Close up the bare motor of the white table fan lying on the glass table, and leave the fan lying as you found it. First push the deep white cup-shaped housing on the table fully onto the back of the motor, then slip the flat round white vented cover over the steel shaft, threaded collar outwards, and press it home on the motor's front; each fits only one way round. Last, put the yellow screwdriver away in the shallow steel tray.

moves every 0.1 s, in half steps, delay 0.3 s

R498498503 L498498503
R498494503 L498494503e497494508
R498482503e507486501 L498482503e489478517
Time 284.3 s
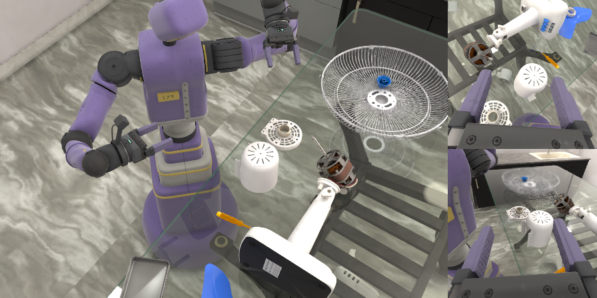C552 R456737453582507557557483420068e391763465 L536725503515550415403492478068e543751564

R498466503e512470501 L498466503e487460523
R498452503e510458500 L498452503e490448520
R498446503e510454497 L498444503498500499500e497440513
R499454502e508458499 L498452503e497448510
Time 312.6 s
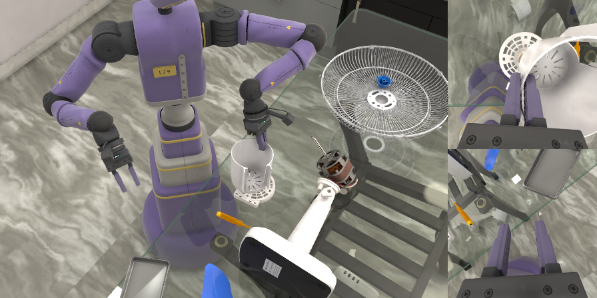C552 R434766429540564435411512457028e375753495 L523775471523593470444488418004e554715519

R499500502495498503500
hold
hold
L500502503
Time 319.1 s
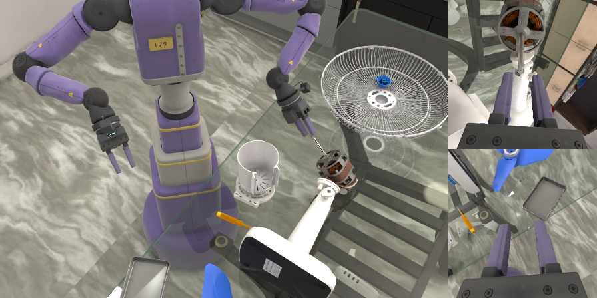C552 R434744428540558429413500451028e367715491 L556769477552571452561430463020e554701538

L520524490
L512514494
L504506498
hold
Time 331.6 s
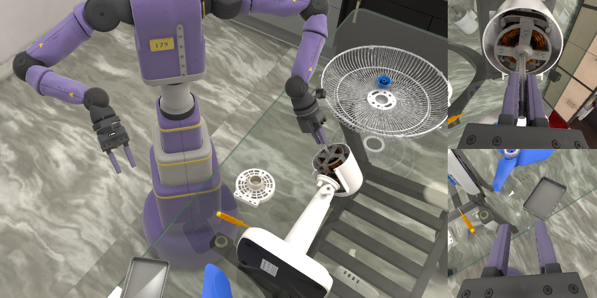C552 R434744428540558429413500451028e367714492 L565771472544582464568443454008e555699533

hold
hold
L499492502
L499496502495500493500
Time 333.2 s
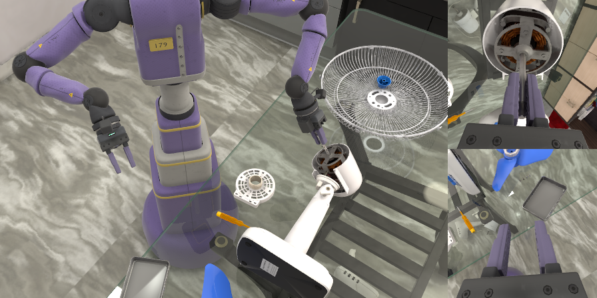C552 R434744428540558429413500451028e367715491 L564772472544582464569444454008e555699533

hold
L498498503498500499520
hold
L499498502500500500500
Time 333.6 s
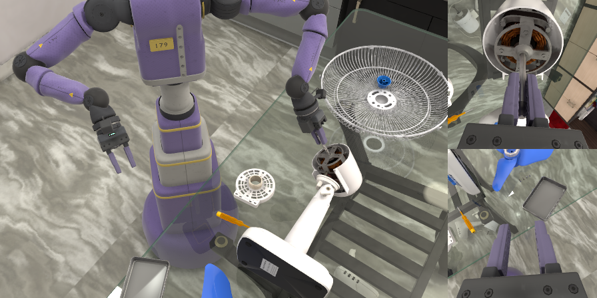C552 R434744428540558429413500451028e367714492 L564772472543583464569444454008e555699533

hold
L496494502498500499504
L489484507
L479470511498500499511
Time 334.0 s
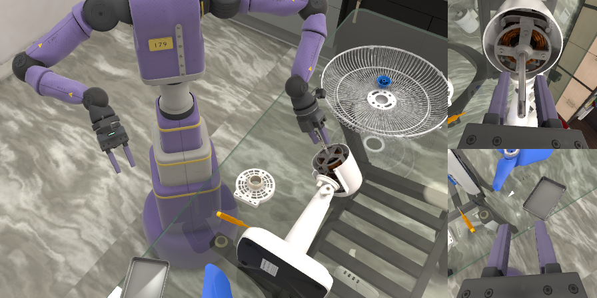C552 R434744429540558429413500451028e367715491 L564772472544582464569443455028e555699533

L468454515
L466450517500500500505
L473460515
L484476508
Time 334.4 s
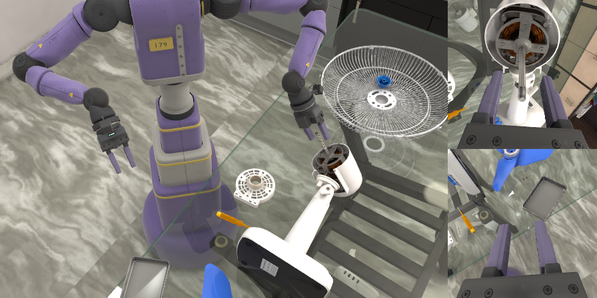C552 R434744428540558429413500451028e367715491 L561767473544582463568442455043e555698535

L492490504
hold
hold
L496500502501506496500
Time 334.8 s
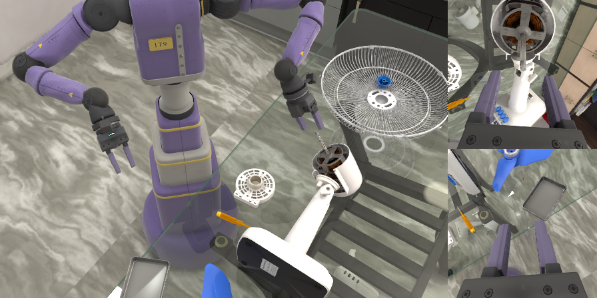C552 R434744429540558429413500451028e367715491 L556759476544582463568442455048e555695539

L490502503503512490503
L483504502506518487500
L479506501508522481503
L476508501507526478500
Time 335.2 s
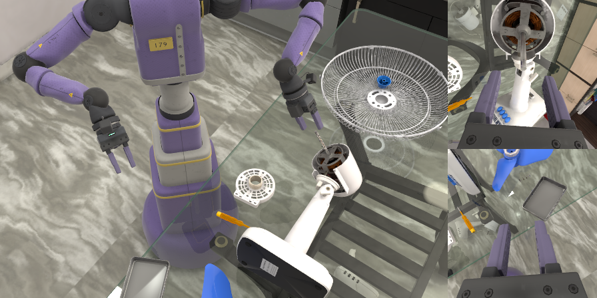C552 R434744428540558429413500451028e367715491 L556760476545581462566441453048e555695539

L476508504509528479500
L476508504509526479500
L476508501507526478503
L476508501507528478500
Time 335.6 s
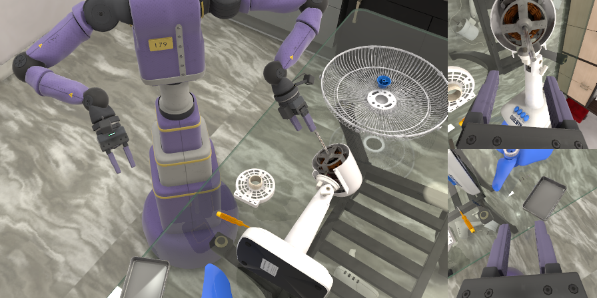C552 R434744428540558429413500451028e367715491 L552761476550576458547436439051e555697537

L476508501509528479500
L476508501509526479500
L476508501507526478503
L476506501507526478500
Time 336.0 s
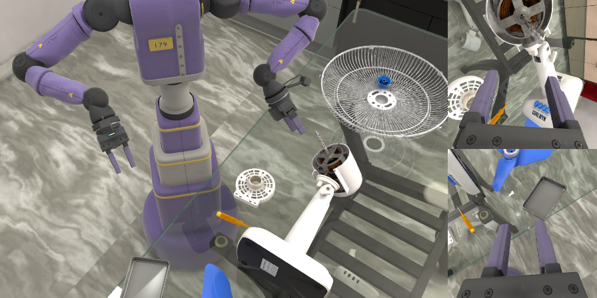C552 R434744428540558429413500451028e367715491 L546764476553570452521435427054e554700533

L475508503509526479500
L475508503509526479500
L476508501507528478503
L476508501507528478500e495512478
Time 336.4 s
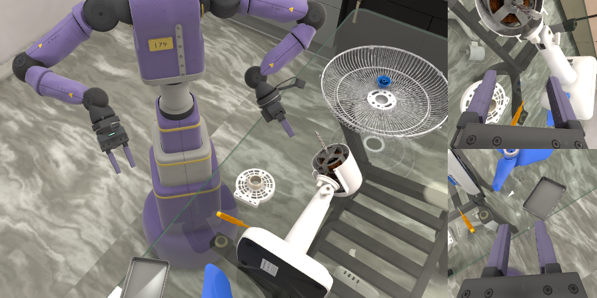C552 R434744428540558429413500451028e367715491 L541765475554565446495438422057e554704530

L476510501509526479500
L474516497509526479500
L474524497507526478500
L472534493507528478500
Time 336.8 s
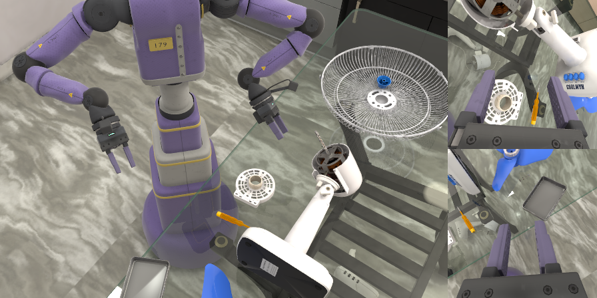C552 R434744429540558429413500451028e367715491 L536768476552559439469446422060e552707526

L473540492509528479500
L473544492509526479500
L472544491509526479500
L472544491509526479500
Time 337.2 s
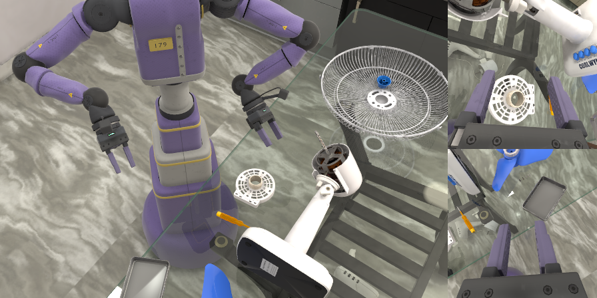C552 R434744428540558429413500451028e367715491 L530774474548555432444459428060e549713521

L473542489509526479500
L472542491509528479500e474530487
L472544491509528479500
L473544492509526479500
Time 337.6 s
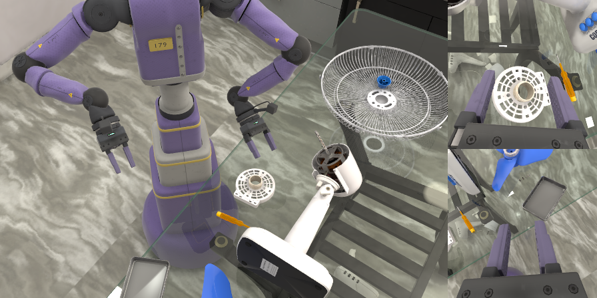C552 R434744428540558429413500451028e367715491 L524785471543552426425475439060e544720514

L475540490509524479500
L479532494507520485500e480522500
L487520497505514491500e489516507
L496508502
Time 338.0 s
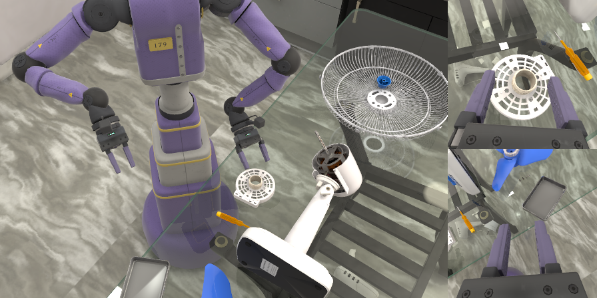C552 R434744428540558429413500451028e367715491 L518795468536550421411492455060e537727511

hold
L500500503500500500500
hold
hold
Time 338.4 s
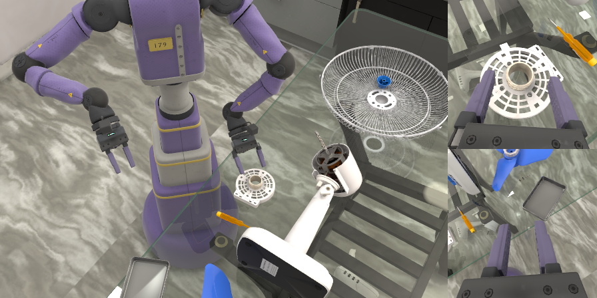C552 R434744428540558429413500451028e367715491 L516798467532550420407499462060e534731511

L501504498
L502512494500500500497
L505520491
L507528485
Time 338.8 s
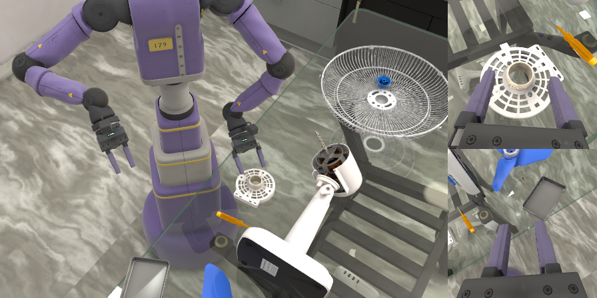C552 R434744428540558429413500451028e367715491 L516799467532550420407499462060e534731511

L508530483
L507530485
L506522489
L502512494
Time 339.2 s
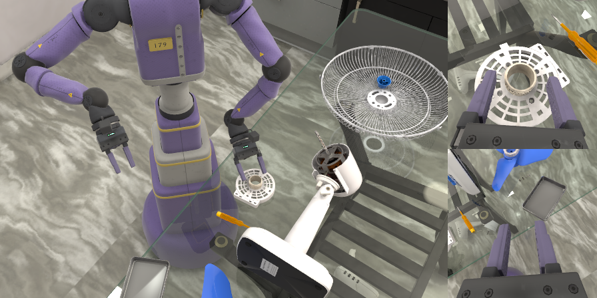C552 R434744428540558429413500451028e367715491 L517803465532550420407499462057e531733510

L501506498
hold
hold
L500498503500500500460
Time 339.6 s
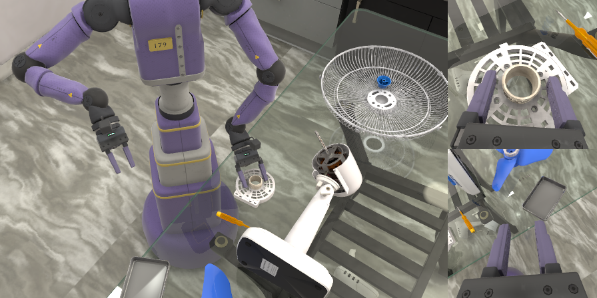C552 R434744428540558429413500451028e367715491 L518809461533550420407500462057e527736510

L500498503500500500460
L500498503500500500460
L502500501500500500462
hold
hold
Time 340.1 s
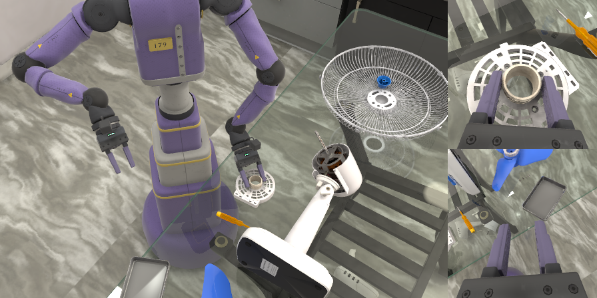C552 R434744428540558429413500451028e367715491 L518809462533550420407500462038e527736510

hold
L499482502
L500462503
L509438507497500495500
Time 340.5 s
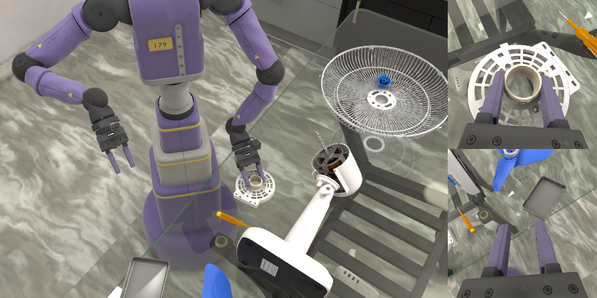C552 R434744428540558429413500451028e367715491 L518809461533550420407500462038e527736510

L517418514493500489500
L528410519490502484500e548452510
L536408526489502479500e547456524
L540408529487500474500e545460540
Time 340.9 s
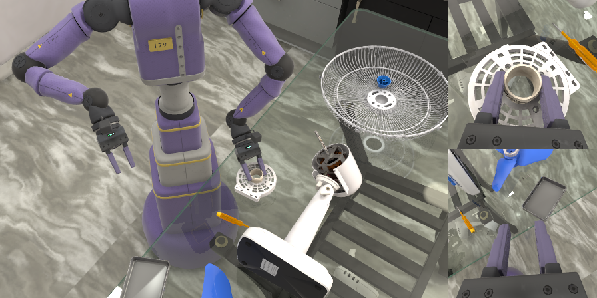C552 R434744428540558429413500451028e367715491 L519799463534549420407502462038e533731510

L540408529484500475500
L539410531486502476500
L540410529487502474500e535456556
L550418524487502474500
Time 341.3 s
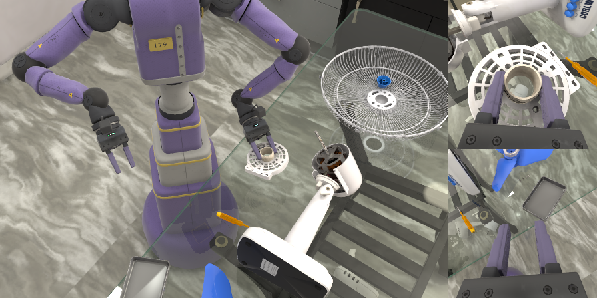C552 R434744428540558429413500451028e367715491 L526781467539539416408512463038e544722516

L562432521485502473500
L576448514486502476500
L582462509487500477500
L566474506491500483500
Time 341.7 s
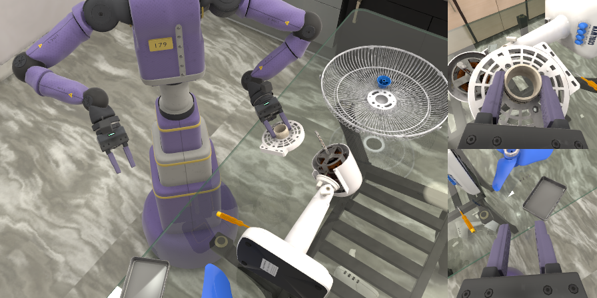C552 R434744428540558429413500451028e367715491 L535762474543524413411525463038e551711528

L542484505494500488500
L520492503
hold
hold
